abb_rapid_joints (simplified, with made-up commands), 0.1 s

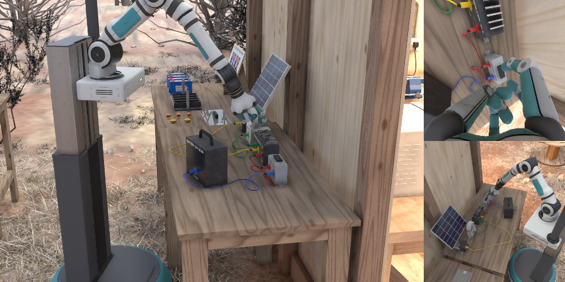R joints 11 41 102 50 19 -7, 702 -61 215, 45 16 -88, 60 -78 16, 46, tips 0 32 90, 33 -11 147, 20 28 147, -16 22 108, 18 6 106. Torso joints 872. Base. Camera 886 -2178 897, -16 93 -33, 99 17 -1
MoveAbsJ [11.1,40.6,101.7,50.4,18.9,-6.5], v10, fine, tool0;
g_MoveTo 46.1;
Set_thumb [0.0,31.6,90.1];
Set_index [33.1,-10.9,146.9];
Set_middle [20.2,27.9,146.6];
Set_ring [-16.1,21.7,107.9];
Set_little [18.2,5.7,106.2];
Set_torso [872.0];
Set_base [0.0,0.0,0.0];

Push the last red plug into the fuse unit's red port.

MoveAbsJ [16.1,42.4,99.8,66.0,25.9,-18.4], v800, fine, tool0;
g_MoveTo 43.9;
Set_thumb [0.0,27.9,100.7];
Set_index [33.3,-11.3,147.2];
Set_middle [20.3,27.8,147.2];
Set_ring [-16.1,21.8,107.9];
Set_little [23.4,7.9,91.2];
